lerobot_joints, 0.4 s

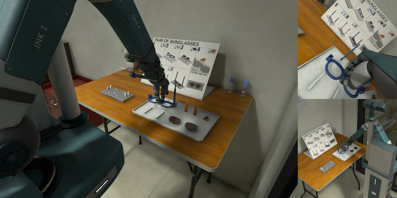R joints -95 28 115 0 0, 1 549 62, 0 1 -100, -9 100 1, 5, tips 15 32 124, 16 59 125, 7 45 65. Torso joints 516. Base. Camera 382 -6 433, -56 68 -48, 78 62 -2
{"j1.pos": -94.7, "j2.pos": 28.4, "j3.pos": 114.6, "j4.pos": -0.4, "j5.pos": -0.5, "grip.pos": 5, "thumb_x.pos": 15.4, "thumb_y.pos": 32.2, "thumb_z.pos": 123.8, "index_x.pos": 16.0, "index_y.pos": 59.3, "index_z.pos": 125.3, "middle_x.pos": 6.5, "middle_y.pos": 44.6, "middle_z.pos": 65.3, "t1.pos": 515.9, "forward.pos": 0.0, "left.pos": 0.0, "turn_left.pos": 0.0}

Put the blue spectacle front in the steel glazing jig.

{"j1.pos": -94.8, "j2.pos": 28.4, "j3.pos": 114.6, "j4.pos": -0.4, "j5.pos": -0.5, "grip.pos": 0, "thumb_x.pos": 16.0, "thumb_y.pos": 36.8, "thumb_z.pos": 122.7, "index_x.pos": 16.7, "index_y.pos": 54.5, "index_z.pos": 124.0, "middle_x.pos": 6.5, "middle_y.pos": 44.6, "middle_z.pos": 65.3, "t1.pos": 515.9, "forward.pos": -63.8, "left.pos": -0.1, "turn_left.pos": 0.1}
